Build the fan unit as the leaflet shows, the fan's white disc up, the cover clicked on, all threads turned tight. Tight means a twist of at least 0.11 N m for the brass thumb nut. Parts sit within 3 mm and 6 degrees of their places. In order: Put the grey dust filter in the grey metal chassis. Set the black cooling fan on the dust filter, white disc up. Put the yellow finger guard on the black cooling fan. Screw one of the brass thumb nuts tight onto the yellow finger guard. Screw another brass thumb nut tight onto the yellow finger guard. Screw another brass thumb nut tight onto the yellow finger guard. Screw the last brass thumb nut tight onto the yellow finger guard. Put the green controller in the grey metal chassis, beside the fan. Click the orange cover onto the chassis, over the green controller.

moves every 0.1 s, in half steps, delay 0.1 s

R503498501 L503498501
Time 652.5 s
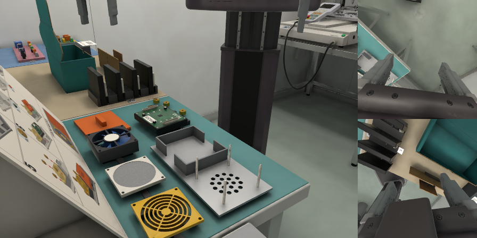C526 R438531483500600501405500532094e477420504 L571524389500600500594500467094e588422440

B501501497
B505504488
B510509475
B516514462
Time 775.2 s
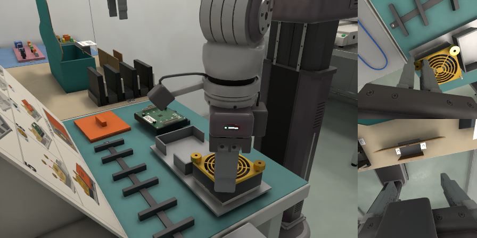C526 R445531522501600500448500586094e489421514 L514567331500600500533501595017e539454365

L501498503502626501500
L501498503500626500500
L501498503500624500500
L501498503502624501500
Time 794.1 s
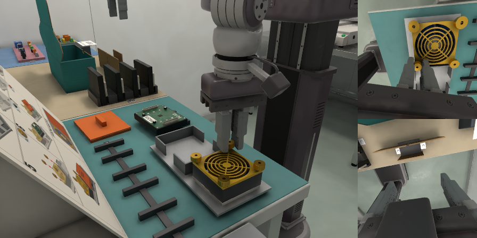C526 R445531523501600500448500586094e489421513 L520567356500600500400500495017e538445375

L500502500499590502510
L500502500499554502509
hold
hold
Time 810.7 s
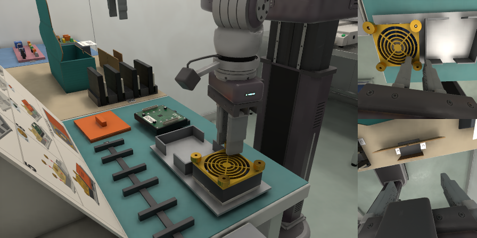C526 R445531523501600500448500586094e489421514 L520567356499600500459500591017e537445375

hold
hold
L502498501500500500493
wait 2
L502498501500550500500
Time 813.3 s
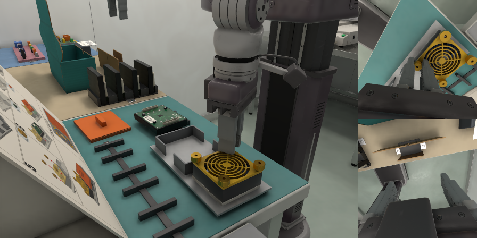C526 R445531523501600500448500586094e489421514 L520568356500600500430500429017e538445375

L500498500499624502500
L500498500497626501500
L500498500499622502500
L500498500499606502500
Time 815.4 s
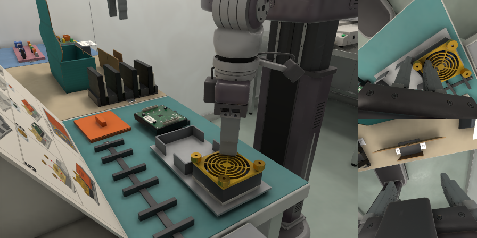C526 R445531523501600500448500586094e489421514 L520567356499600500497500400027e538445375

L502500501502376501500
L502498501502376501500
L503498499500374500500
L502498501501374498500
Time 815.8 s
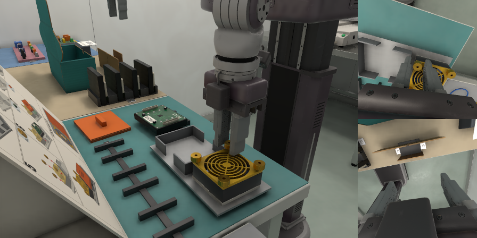C526 R445531523501600500448500586094e489421514 L520567356499600500576501435027e538445375

L502498501502376501500
L500498500500376500500
L502500501500374500500
L502500501500374500500
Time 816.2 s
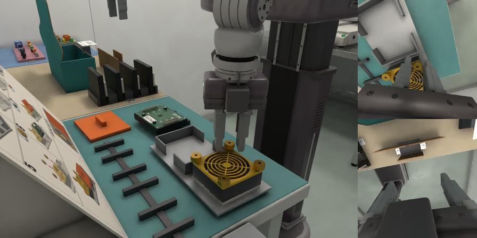C526 R445531523501600500448500586094e489421514 L520567356499600500598501518027e537445375

L502498501500376500500
L502498501500376500500
L502498501500378500500
L502500501500398500500
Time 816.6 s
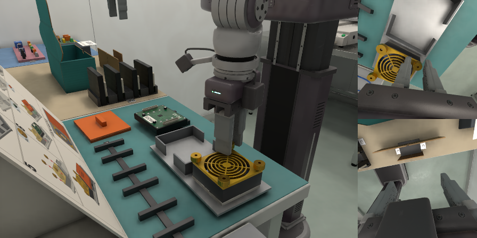C526 R445531523501600500448500586094e489421514 L520567356499600500547501588027e537445375

L502500501500424500473
L502498501499456502500
L502498501499482502500
hold
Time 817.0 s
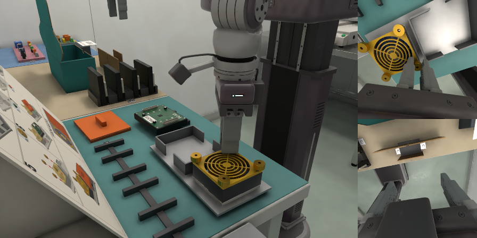C526 R445531523501600500448500586094e489421514 L520568356499600499501501600017e537445375

hold
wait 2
L502498501500544500500
L502498501500588500500
L503498499500608500500
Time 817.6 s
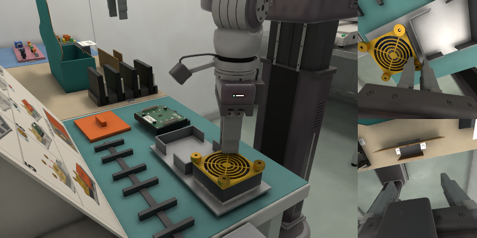C526 R445531523501600500448500586094e489421514 L520568356499600500521501598017e537445375

L503498499500608500500
L503498499500608500500
L503498499500608500500
L503498499500610500500
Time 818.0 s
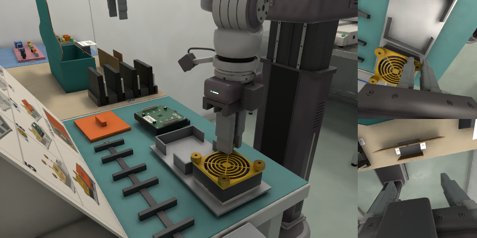C526 R445531523501600500448500586094e489421514 L520568356499600500584501555017e538445375

L501498498500610500500
L501498498499608502500
L501498498499608502500
L501498498499610502500
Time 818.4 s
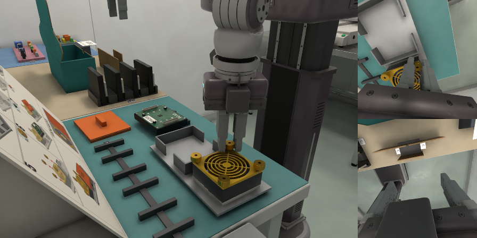C526 R445531523501600500448500586094e489421514 L520568356499600500598501480017e538445375

L501498498499610502500
L501496498499610502500
L500496500499608502500
L500496500499608502500
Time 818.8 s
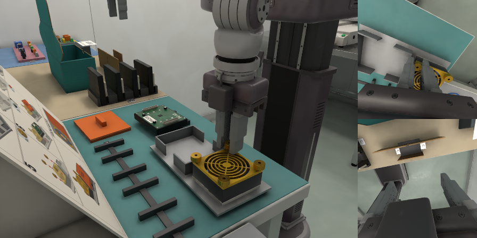C526 R445531523501600500448500586094e489421514 L520568356500600501555501416017e538445375

L500496500499608502500
L500496500499610502500
L500496500499610502500
L500496500499610502500
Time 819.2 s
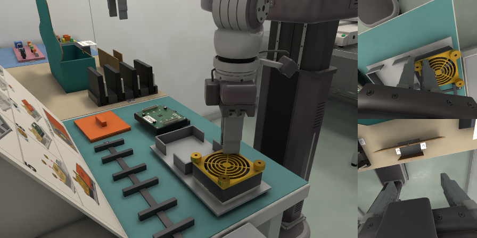C526 R445531523501600500448500586094e489421513 L520568356500600500480500402017e538446375

L500496500499610502500
L502496501498610499500
L503496499498602499500
L503498499500568500500
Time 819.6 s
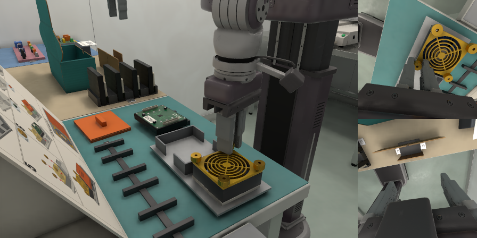C526 R445531523501600500448500586094e489421514 L520568356500600500417500444017e538446376

L500498500
hold
hold
L500498500499530502500
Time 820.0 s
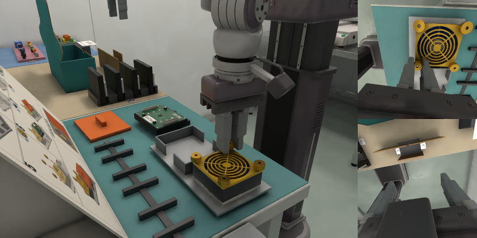C526 R445531523501600500448500586094e489421514 L520568356500600500407500462017e538446376

L500498500499554502500
L502498501500542500500
L502498501500518500500
hold
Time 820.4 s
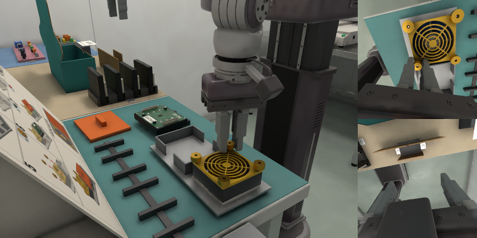C526 R445531523501600500448500586094e489421514 L520568356500600500401500487016e538446376

hold
L500498500500500500517
hold
hold
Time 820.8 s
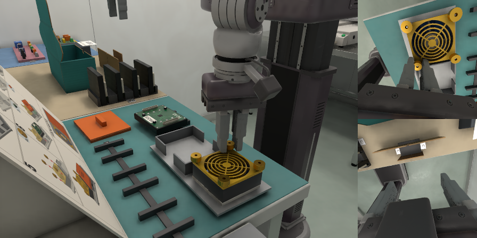C526 R445531523501600500448500586094e489421514 L520567356500600500401500487033e538445376

hold
L504494502
L500476504
L494458513500498500540
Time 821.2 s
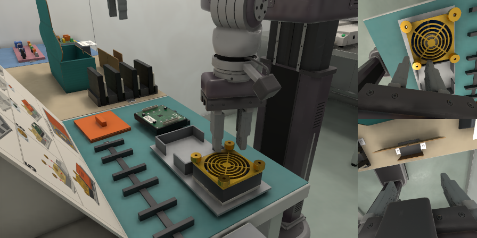C526 R445531523501600500448500586094e489421514 L519566356500600500401500487033e538444376

L477458536500490500540
L459472558500480500540
L446488577500476500524
L439500587500474500500
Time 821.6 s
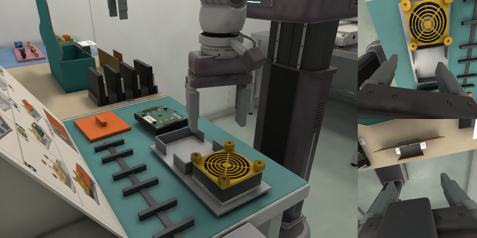C526 R445531523501600500448500586094e489421513 L512560367500600499403500476093e534438385

L436506590502472501500
L437508588502472501500
L437508588502472501500
L437506588502472501500
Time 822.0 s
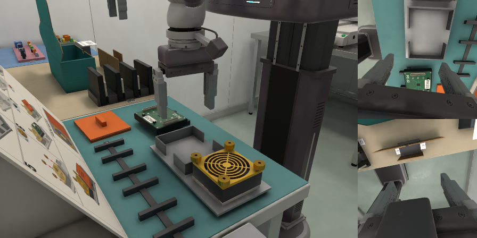C526 R445531523501600500448500586094e489421513 L498561385500600499410500457093e525440397

L439506587502472501500
L444510580502476501500
L462520555502482501500
L478526530502490501500
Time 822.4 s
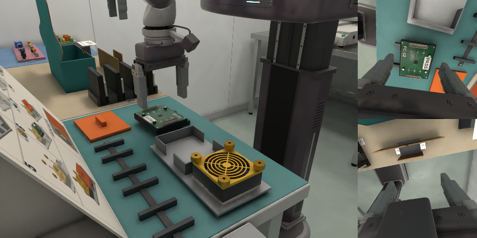C526 R445531523501600500448500586094e489421513 L487564401501600499418500443093e518444408

L493520510
hold
hold
hold
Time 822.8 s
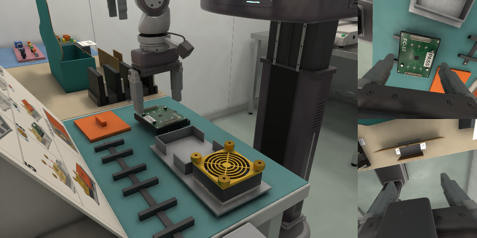C526 R445531523501600500448500586094e489421513 L486566402501600500419501441093e517446408

L504518502499500502500
L504536502498500504500
L504544500
L503538499
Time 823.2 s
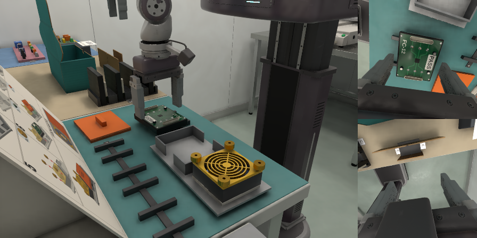C526 R445531523501600500448500586094e489421514 L486572402499600499419499441093e515451408

L503526499
L504512500499502502485
hold
L503498499500500500500
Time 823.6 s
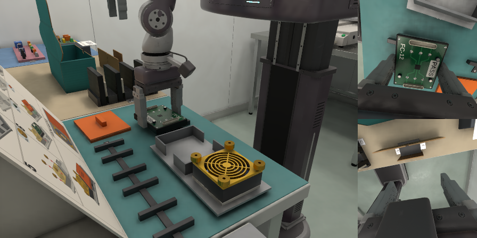C526 R445531523501600500448500586094e489421514 L487576402499600499419499442085e514454408

hold
L501498498500498500492
hold
hold
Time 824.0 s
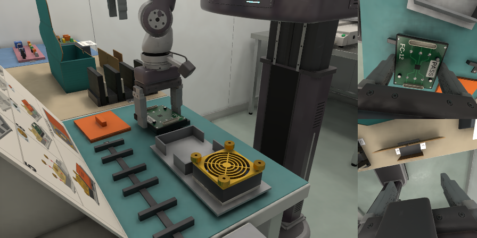C526 R445531523501600500448500586094e489421514 L486576402499600499419499441085e514454408

hold
hold
L503480497
L506460492502502501500
L517452472
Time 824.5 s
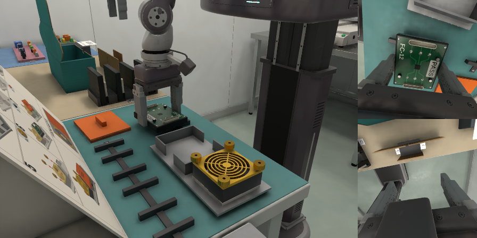C526 R445531523501600500448500586094e489421514 L487572401499600500419499441085e515451408

L528456451503504499500
L536468429505506498500
L541482418505506498500
L544488412503506497500
